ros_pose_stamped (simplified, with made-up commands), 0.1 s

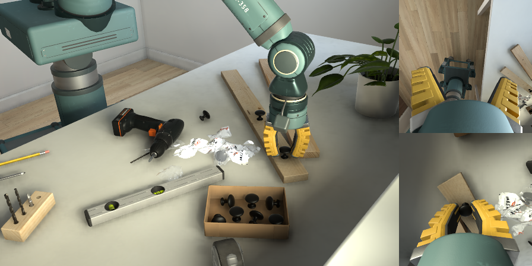R 177 -771 739, 0 0 -100, -70 71 0, 21. L 521 -38 1020, 0 0 -100, 0 -100 0, 87. Camera -344 -1232 1184, 49 71 -51, 81 -59 -5
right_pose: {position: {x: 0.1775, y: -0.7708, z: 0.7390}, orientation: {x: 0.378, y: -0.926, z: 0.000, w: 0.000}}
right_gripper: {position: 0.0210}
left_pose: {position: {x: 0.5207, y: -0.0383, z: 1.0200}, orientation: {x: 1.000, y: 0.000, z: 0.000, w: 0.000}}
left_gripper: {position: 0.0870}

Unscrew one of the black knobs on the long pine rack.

right_pose: {position: {x: 0.1774, y: -0.7706, z: 0.7380}, orientation: {x: 0.591, y: -0.807, z: 0.000, w: 0.000}}
right_gripper: {position: 0.0172}
left_pose: {position: {x: 0.5208, y: -0.0385, z: 1.0199}, orientation: {x: 1.000, y: 0.000, z: 0.000, w: 0.000}}
